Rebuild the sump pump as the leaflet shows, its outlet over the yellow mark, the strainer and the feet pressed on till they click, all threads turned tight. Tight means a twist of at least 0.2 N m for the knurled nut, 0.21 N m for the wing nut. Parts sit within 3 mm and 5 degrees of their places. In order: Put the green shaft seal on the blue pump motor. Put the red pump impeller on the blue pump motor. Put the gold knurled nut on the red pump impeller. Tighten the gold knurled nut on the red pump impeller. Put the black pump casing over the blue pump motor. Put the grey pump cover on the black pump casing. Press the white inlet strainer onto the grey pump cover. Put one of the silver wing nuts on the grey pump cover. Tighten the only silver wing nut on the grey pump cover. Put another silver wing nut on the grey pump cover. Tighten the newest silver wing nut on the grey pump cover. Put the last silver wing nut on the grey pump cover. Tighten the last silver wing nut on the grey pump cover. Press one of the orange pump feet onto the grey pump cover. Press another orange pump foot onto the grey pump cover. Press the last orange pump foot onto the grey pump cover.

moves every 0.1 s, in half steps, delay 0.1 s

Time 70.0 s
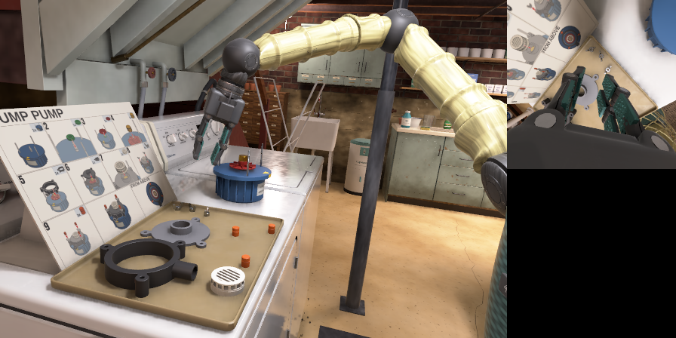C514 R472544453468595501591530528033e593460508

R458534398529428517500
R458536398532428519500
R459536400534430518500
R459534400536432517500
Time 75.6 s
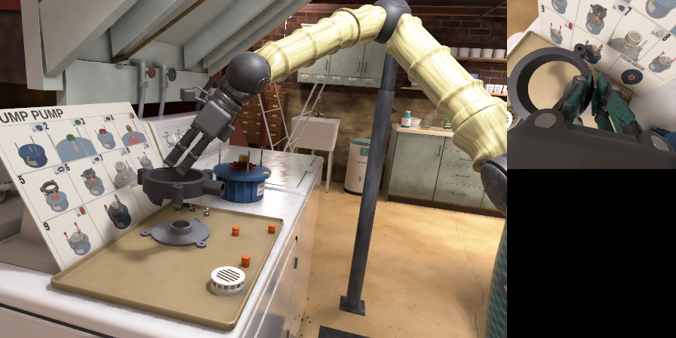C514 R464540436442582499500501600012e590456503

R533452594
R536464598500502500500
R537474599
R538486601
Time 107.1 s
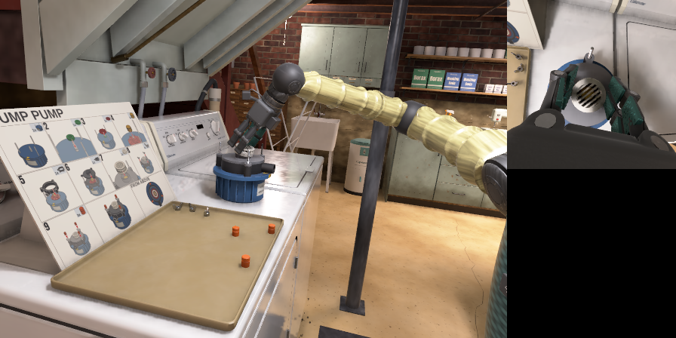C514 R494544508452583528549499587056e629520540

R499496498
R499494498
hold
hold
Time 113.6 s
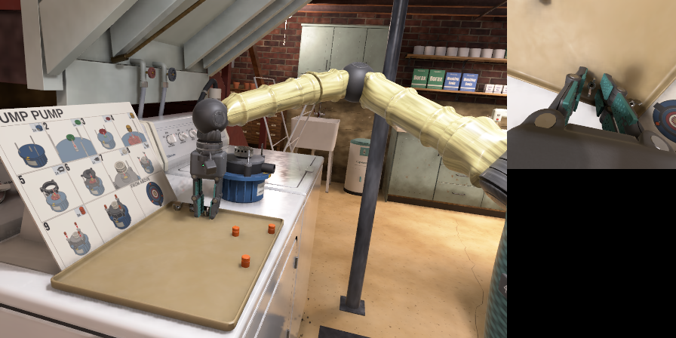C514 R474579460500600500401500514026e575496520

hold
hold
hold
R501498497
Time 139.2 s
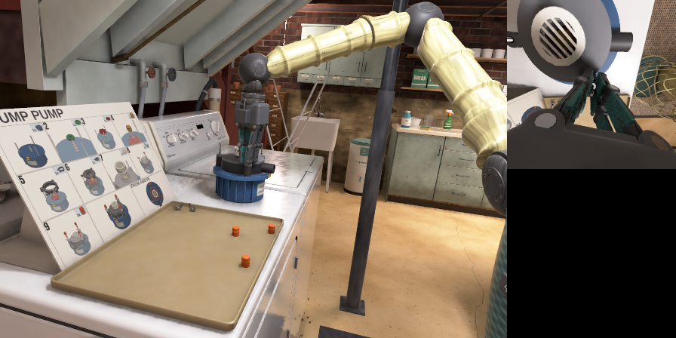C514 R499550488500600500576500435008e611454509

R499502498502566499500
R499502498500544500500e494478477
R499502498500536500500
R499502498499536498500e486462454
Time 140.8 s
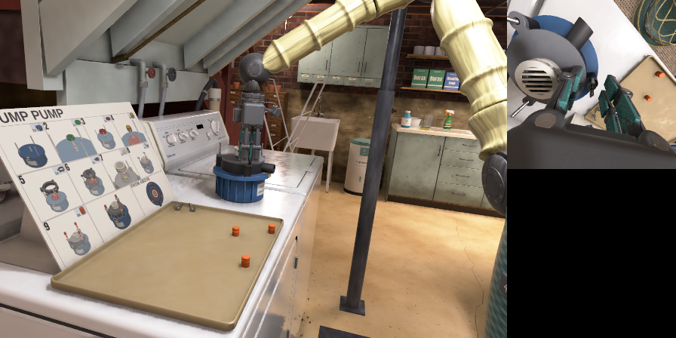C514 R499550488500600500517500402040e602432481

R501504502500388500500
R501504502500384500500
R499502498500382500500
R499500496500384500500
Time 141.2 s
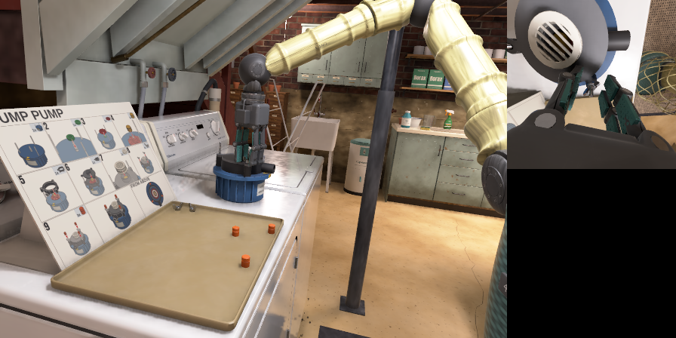C514 R499550488500600500586500448040e608443498

R499502498500386500500
R500504500500388500500
R502502499500390500500
R501502497500392500500
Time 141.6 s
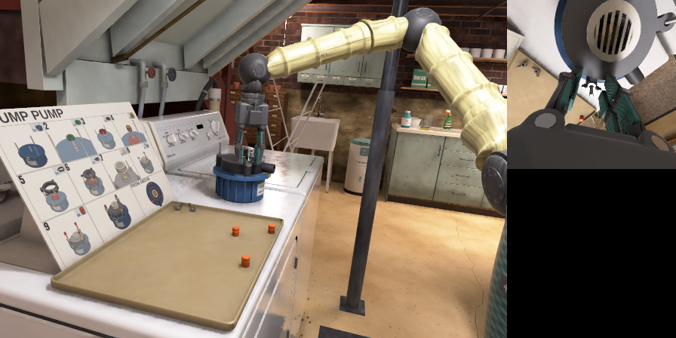C514 R499550488500600500595500532040e611457512

R501502497500394500500
R499502498500394500500
R499502498500394500500
R500502500500394500500
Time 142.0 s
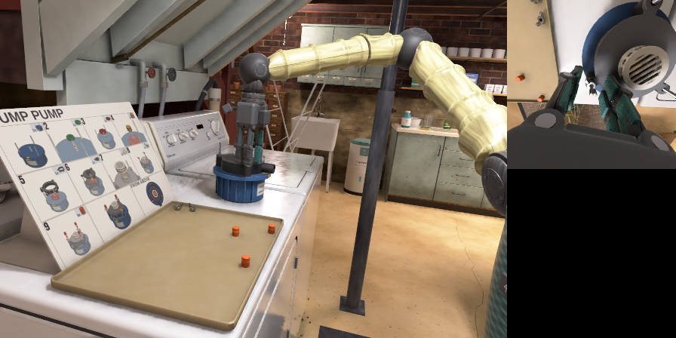C514 R499550488500600500532500595040e613472521

R500502500500394500500
R501502497500396500500
R501502497500398500500e497558527
R499500498500398500500
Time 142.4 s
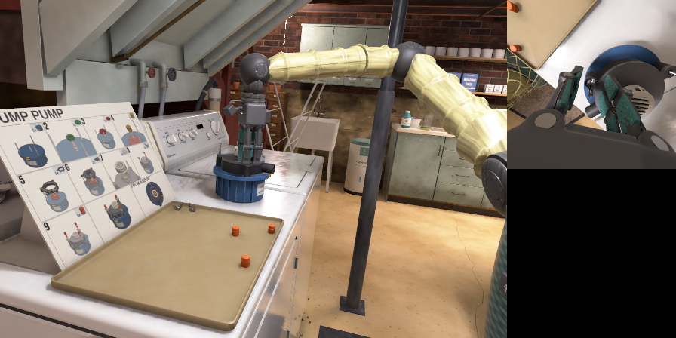C514 R499550488500600500463500593040e613478525

R500502500500398500500
R501502497500398500500
R501502496500398500500
R499500498500398500500
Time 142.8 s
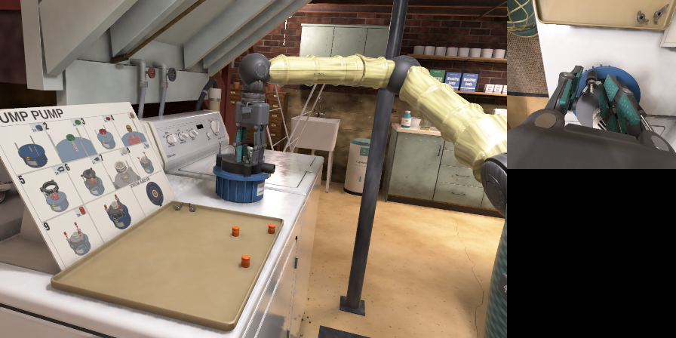C514 R499550488500600500408500540040e612487529

R500502500500400500500
R500502500500400500500
R499502498500398500500
R501502496500398500500
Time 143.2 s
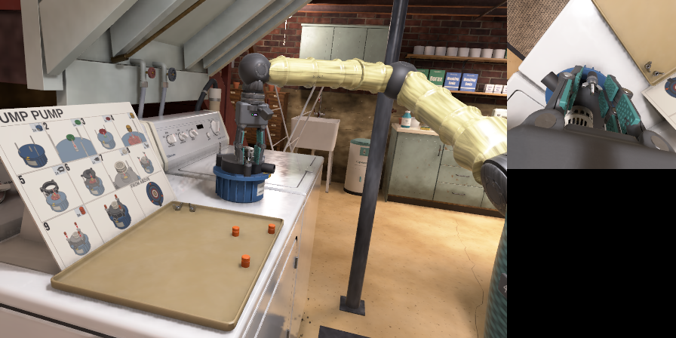C514 R499550489500600500407500464040e612492531

R501502497500398500500
R500500500500398500500
R499502498500398500500
R499500498500398500500
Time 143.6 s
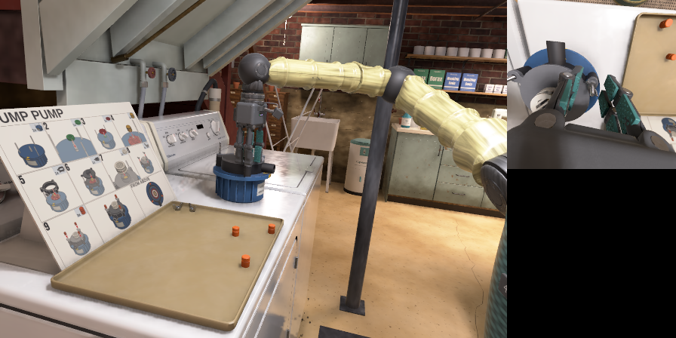C514 R499550489500600500468500405040e611496532

R501502497500408500500
R501502497501446502500
hold
hold
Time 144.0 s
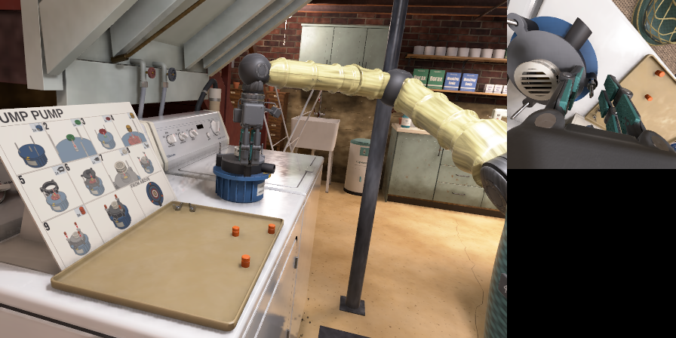C514 R499550488500600500511500401040e611497533

hold
R500500500500500500461
hold
hold
hold
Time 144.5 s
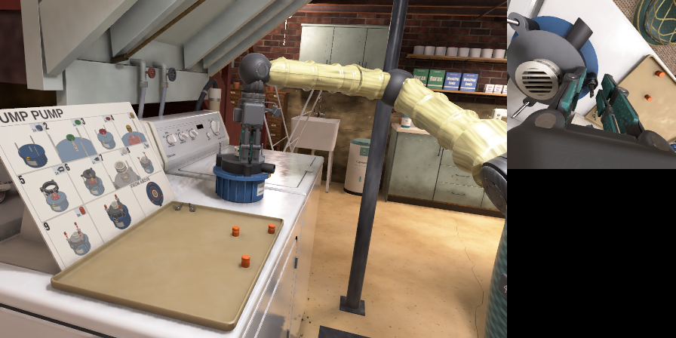C514 R499550488500600500511500401010e611497533

hold
hold
R499502498500510500500
R499502498500548500500
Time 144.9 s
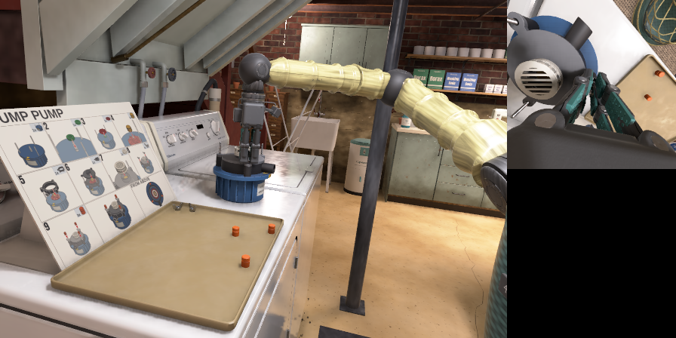C514 R499550488500600500510500401009e611497533

R500502500500584500500
R500502500500598500500
R500502500500602500500
R500502500499602498500
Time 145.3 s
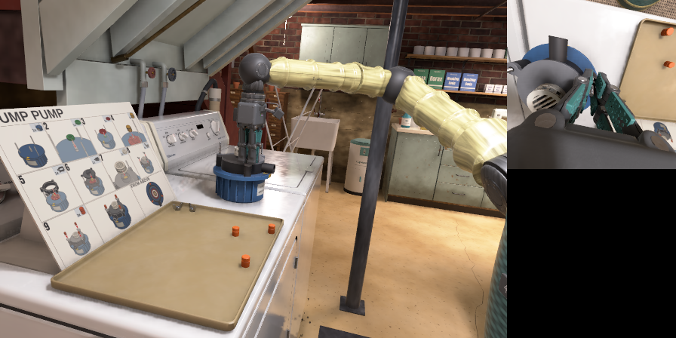C514 R499550488500600500450500413009e611495532

R500502500499602498500
R500502500500602500500
R500502500500602500500
R500502500500602500500
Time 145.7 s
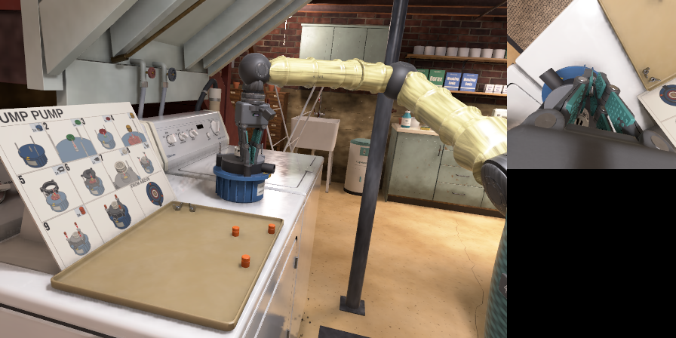C514 R499550488500600500404500473008e612492531

R500502500500602500500
R500502500500602500500
R500502500500604500500e502484495
R500502500500602500500
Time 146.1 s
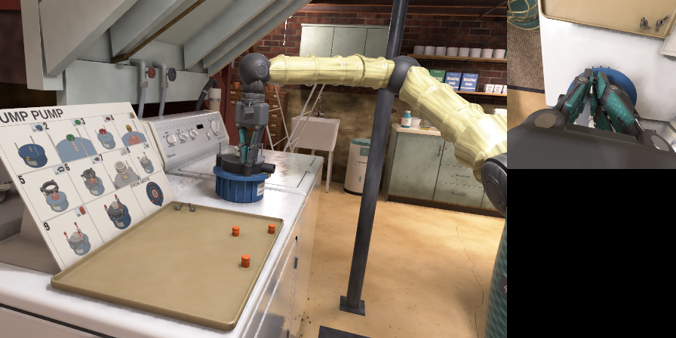C514 R499550488500600500413500549008e612488529

R500502500500602500500
R500502500500602500500
R500502500500602500500
R500502500500602500500
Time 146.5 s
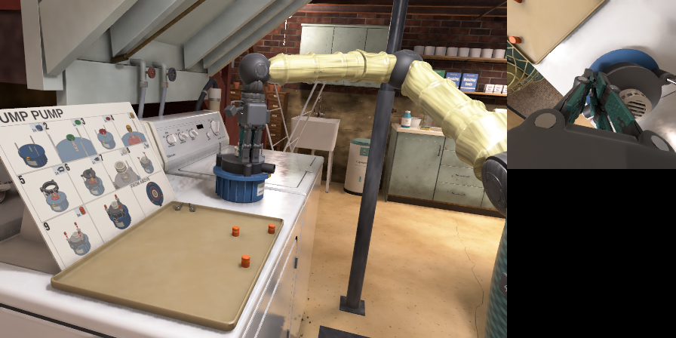C514 R499550488500600500472500596008e612484528

R500502500500602500500
R500502500500604500500
R499502498500606500500
R499502498500606500500
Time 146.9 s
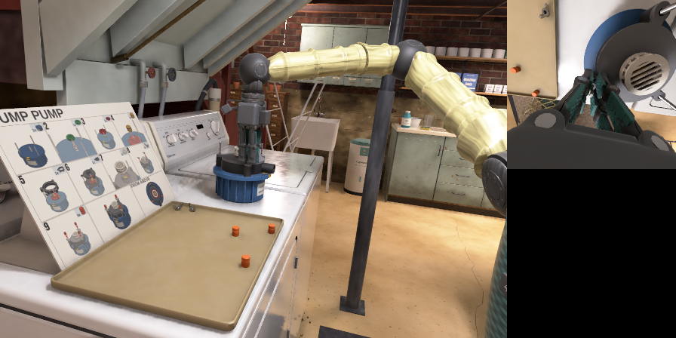C514 R499550488500600500558500582008e612475523

R499502498500606500500
R500504500500606500500
R500504500500606500500
R499504498500608500500
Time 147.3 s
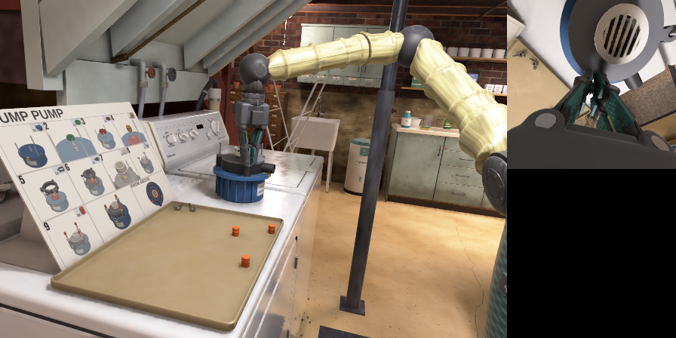C514 R499550488500600500597500525008e612468519

R499504498500610500500e495448461
R499504498499610498500
R499504498499612498500
R499504498500608500500
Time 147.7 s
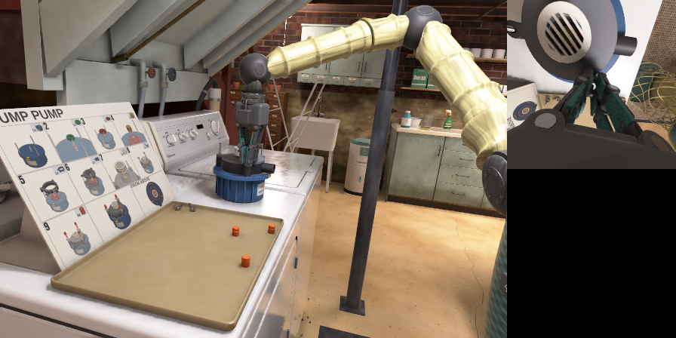C514 R499550488500600500576500435008e610453508

R499504498502582499500
R499504498501554497500
R499504498499540498500e495480479
R499504498500536500500e492476471
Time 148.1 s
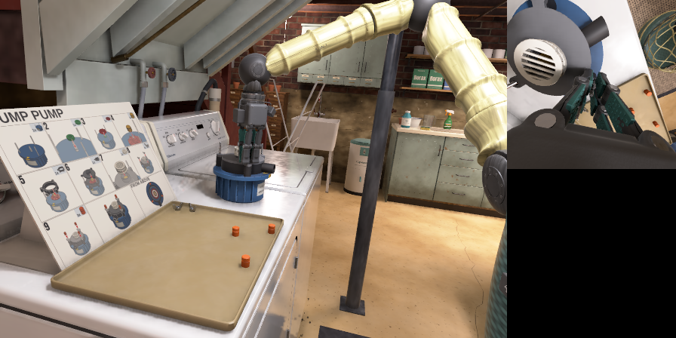C514 R499550488500600500540500408008e609446501

R499504498499534498500e479448435
R499504498499534498500e465426400
R499504498502528499500e466436404
R499502498502514499500
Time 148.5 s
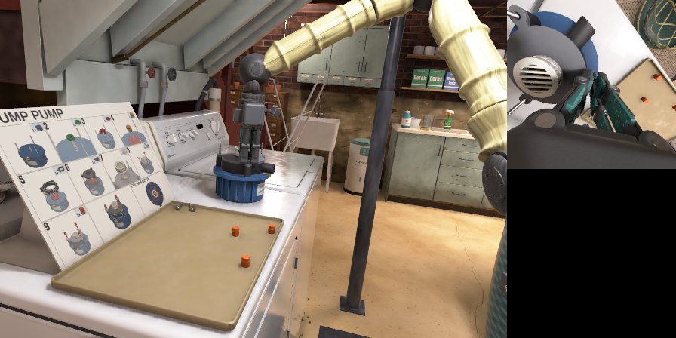C514 R499550488500600499515499401008e604436488

hold
hold
R499502498502500499531
hold
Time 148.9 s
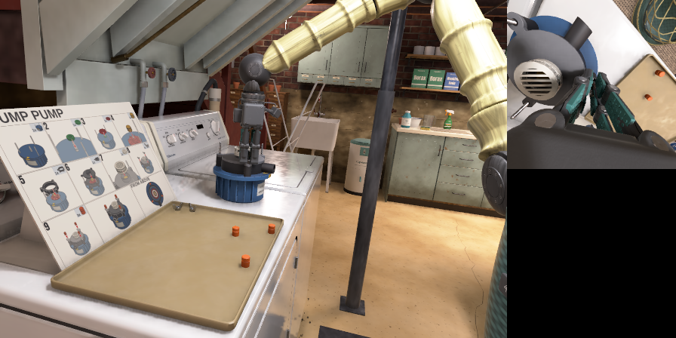C514 R499550488500600500511500401012e602432481

hold
R500502500
R500502500500494500500
R502502499500454500500
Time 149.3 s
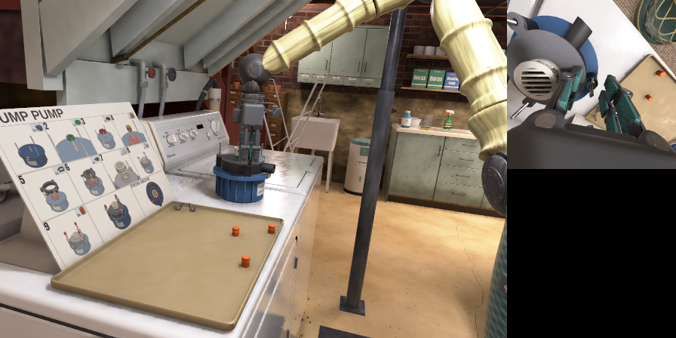C514 R498550488500600500512500401040e602432481

R502502499500408500500
R501502502500388500500
R500502500500384500500
R499502498500382500500
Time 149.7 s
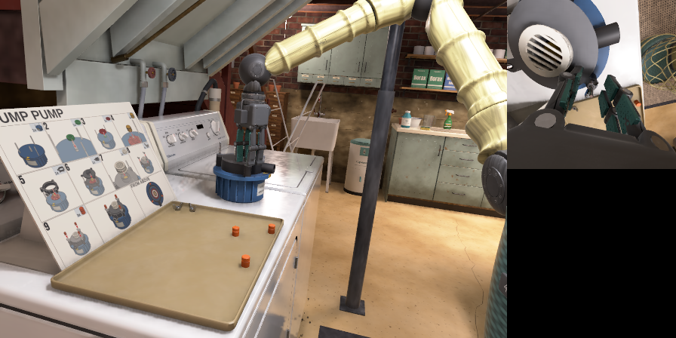C514 R499550488500600500579500439040e608443498

R499502498500384500500
R499502498500386500500
R499504498500388500500
R499502498500390500500
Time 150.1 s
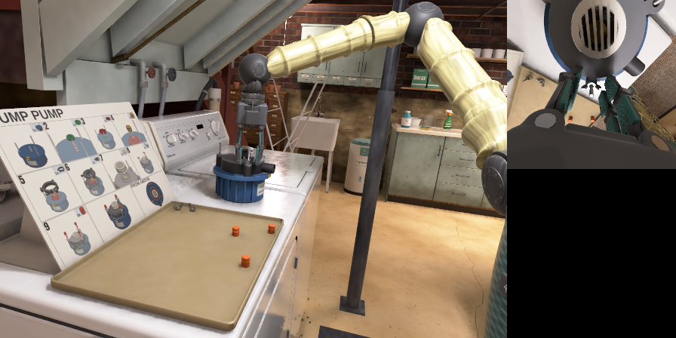C514 R499550488500600500599500511040e611454509

R502502499500392500500
R502502499500394500500
R499502498500394500500
R499502498500394500500
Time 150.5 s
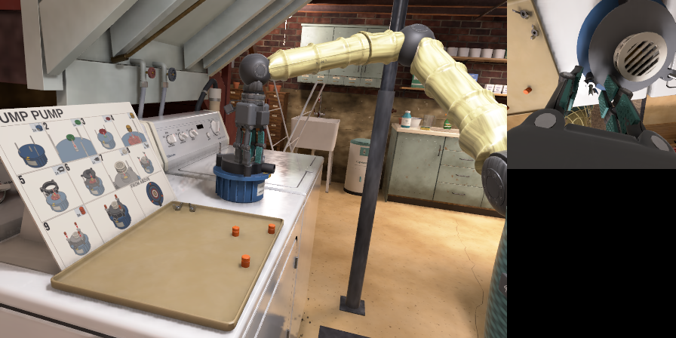C514 R499550488500600500550500586040e613469520

R499502498500394500500
R501502497500408500500
R501502497500448500500
hold
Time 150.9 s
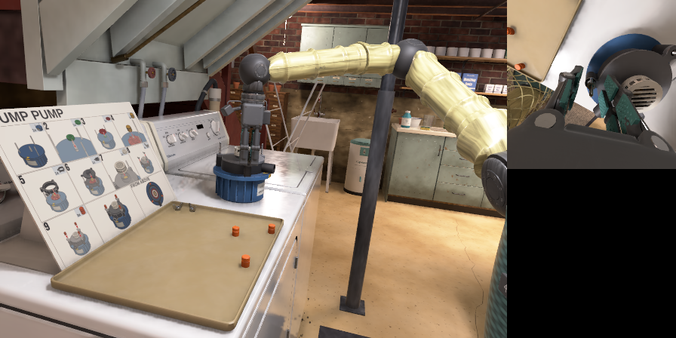C514 R499550488500600500489500599040e613477524

hold
hold
R500502500500500500461
hold
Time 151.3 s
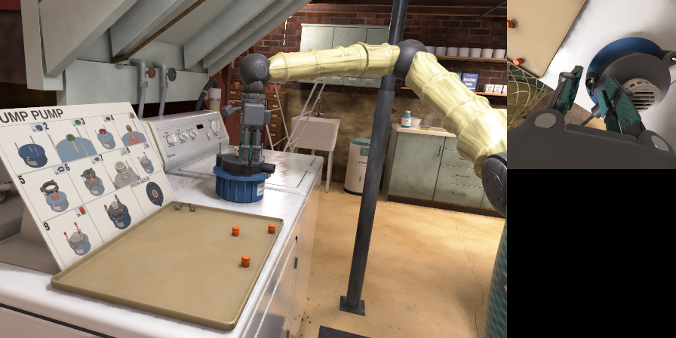C514 R499550488500600500489500599040e613477524

hold
hold
hold
hold
R500502500502514499500
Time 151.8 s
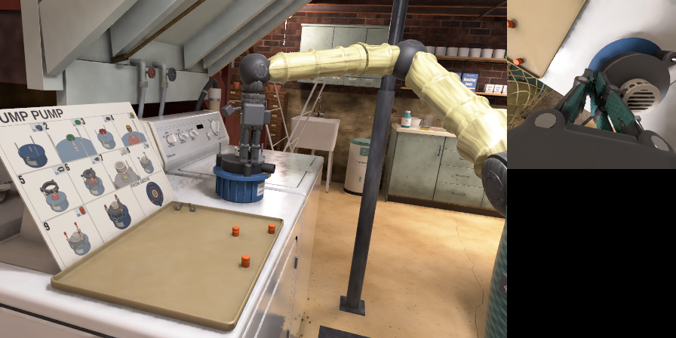C514 R499550488500600500489500599009e613477524

R500502500500554500500
R500502500500588500500
R500502500502602499500
R499502498501606497500
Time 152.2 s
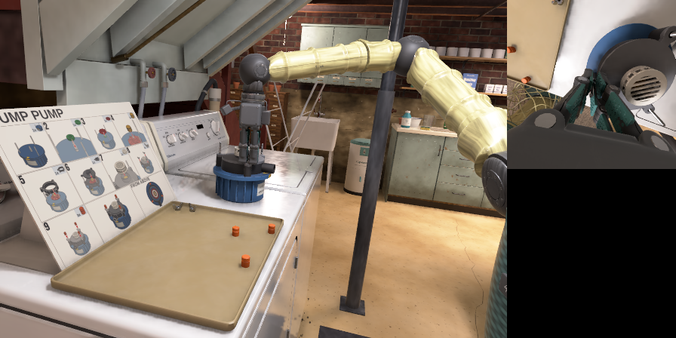C514 R499550488500600500535500594008e613471521

R499502498499608498500
R500502500500608500500
R500502500500608500500
R500502500499610498500
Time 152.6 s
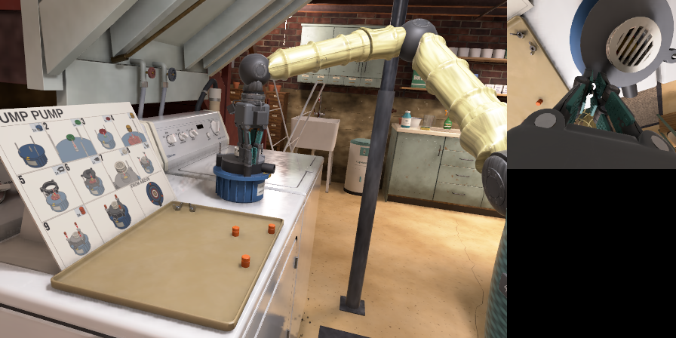C514 R499550488500600500588500548008e612462515

R499502498499612498500
R499502498501612497500
R499502498501614497500
R499502498502616499500
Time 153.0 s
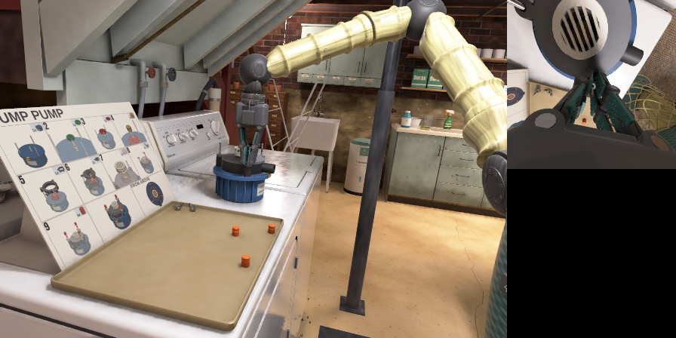C514 R499550488500600500594500466008e610449504

R500502500502616499500
R500502500501614497500
R500502500501584497500
R499502498502540499500
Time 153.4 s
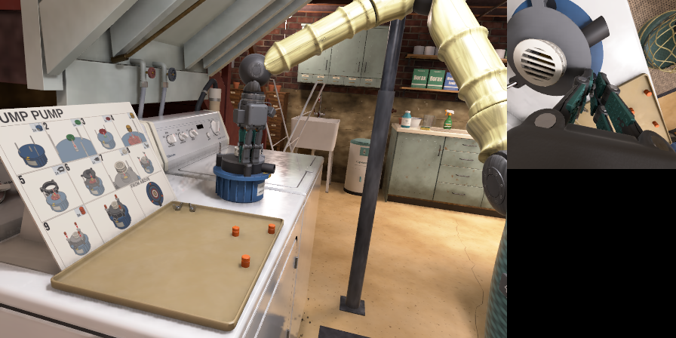C514 R499550488500600500534500406008e604436487

hold
R500502500
R500502500500502500531
hold
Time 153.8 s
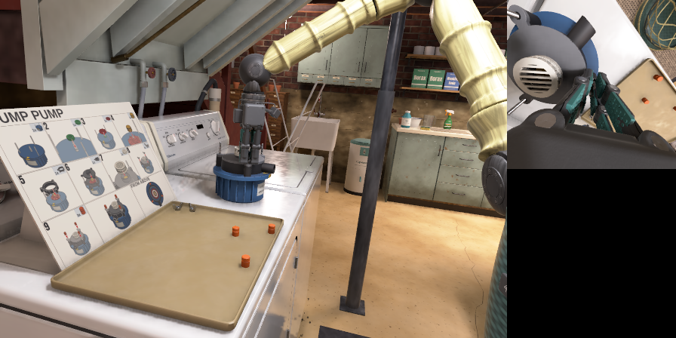C514 R499550488500600500518500402009e603433484

hold
hold
hold
R499488498
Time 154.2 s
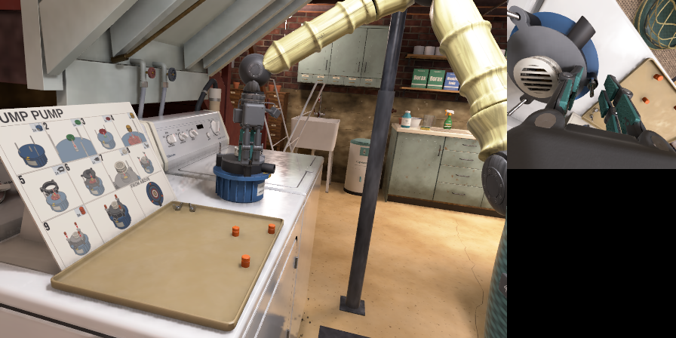C514 R499550488500600500517500401040e603433483

R499466498
R494448496500486500500
R488444489502464499487
R474460486502436499500
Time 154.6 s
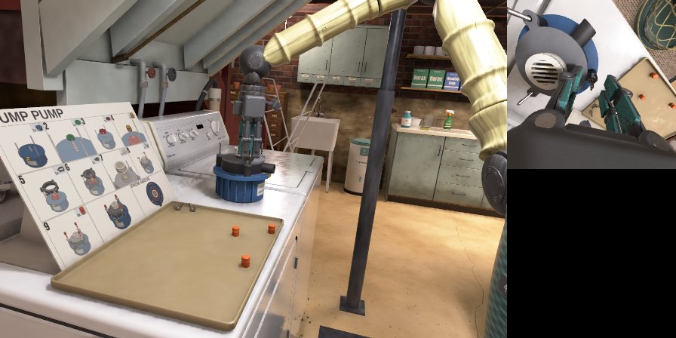C514 R498543488500600500521500402040e606432483

R460486482499410498500
R454502478499394498500
R452506479500388500500
R453504476500388500500
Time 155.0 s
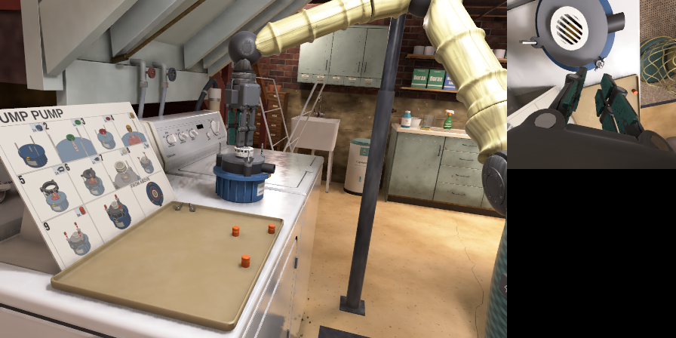C514 R490538484501600500575500434027e603440492

R455506473500388500500
R453514476498390501500
R453522476498390501500
R453532476498388501500
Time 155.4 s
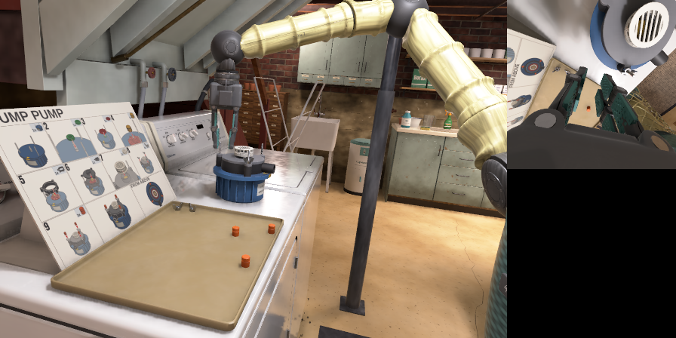C514 R480539479501600501599499513027e594452502

R455542475500388500500
R455546475501390502500
R456546477499392503500
R457546479498394501500
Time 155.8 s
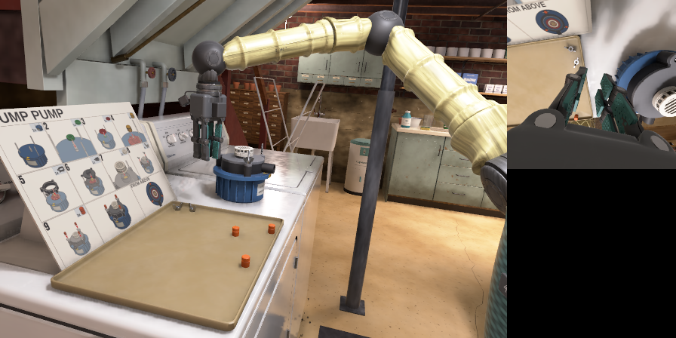C514 R470547474501600501555499583027e583464506

R456548477500394500500
R456546477500396500500
R458544477499398503500
R466548480499414503500
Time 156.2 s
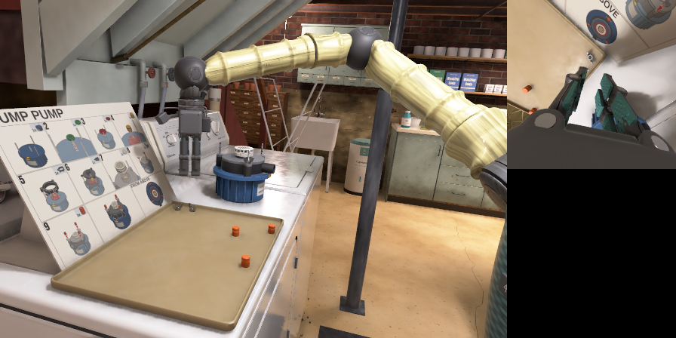C514 R459558469501600501468500595027e569477507

R479554488500446500500
R490550495500474500500
R497536497499490503500
R501522497
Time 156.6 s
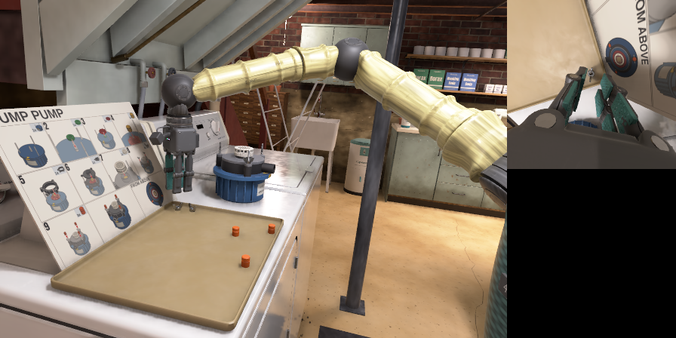C514 R455568467501600501437500578027e564481506

R502512499
R501508497
hold
hold
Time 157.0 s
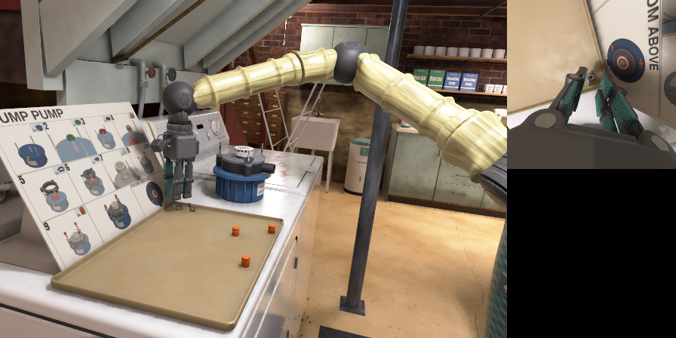C514 R455571467500600500436500577027e564483507

R500500500
hold
hold
R501512497500502500489
R501524496
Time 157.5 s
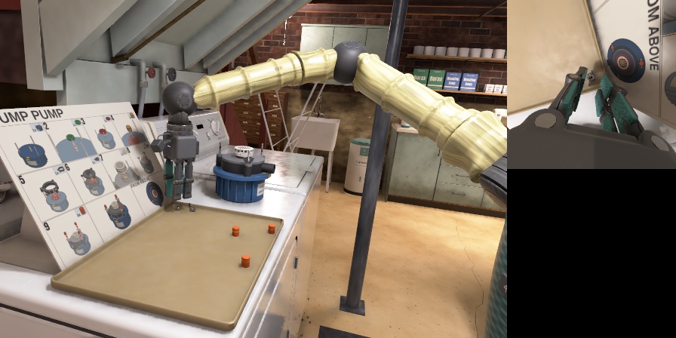C514 R455572467500600500437500578026e564483507

R501528497
R502524499
R502516499
R499508498
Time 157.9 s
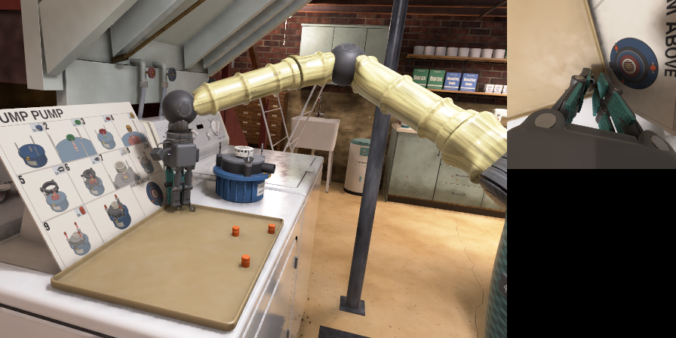C514 R455577466500600500437500578016e563484507

R499504498
hold
R502502499500500500485
hold
